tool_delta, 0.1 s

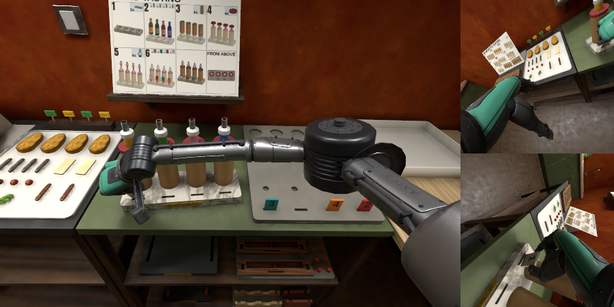R -243 453 403, 4 84 55, -98 12 -13, 18, tips 15 24 124, 15 68 125, 6 45 63, -10 43 56, -22 42 51. L -486 295 137, 0 100 0, 37 0 -93, 96, tips 15 12 123, 21 -106 124, 4 -106 125, -13 -107 122, -28 -104 102. Base. Head -22 33. Camera 537, 2 62 78, 100 -4 0

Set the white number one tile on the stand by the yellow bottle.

R506501502500500500485t501519495i503481495m500500500r500500500l501499501 L500500500 B500500500 E501499
